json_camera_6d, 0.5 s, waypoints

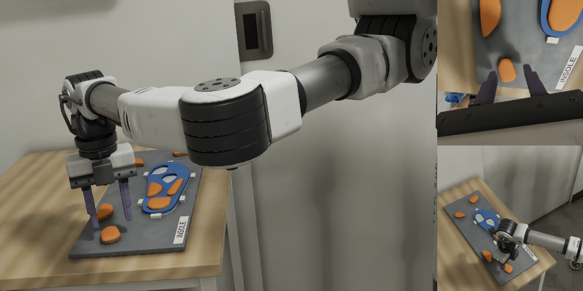R -188 124 989, 11 94 33, 95 -19 23, 47. Base. Camera 471, -11 -94 -33
{"arm": {"position": [-0.188, 0.124, 0.989], "rotation": [-0.280, -0.291, 0.915, 0.953, -0.194, 0.231], "gripper": 0.047}, "base": [0.000, 0.000, 0.000]}

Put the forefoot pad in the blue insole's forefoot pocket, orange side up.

{"arm": {"position": [-0.193, 0.132, 0.983], "rotation": [-0.308, -0.281, 0.909, 0.945, -0.198, 0.259], "gripper": 0.047}, "base": [0.000, 0.000, 0.000]}
